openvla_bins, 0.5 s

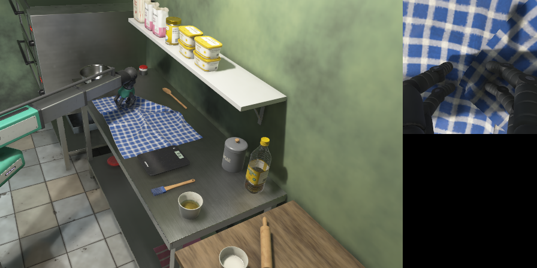R -468 -178 1991, -32 63 71, 70 -34 62, 48, tips 18 -32 146, 18 32 146, -18 32 146, -18 -32 146. Camera 1039, 9 -82 -56

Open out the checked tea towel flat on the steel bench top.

128 128 128 128 128 128 48 128 138 128 128 118 128 128 118 128 128 137 128
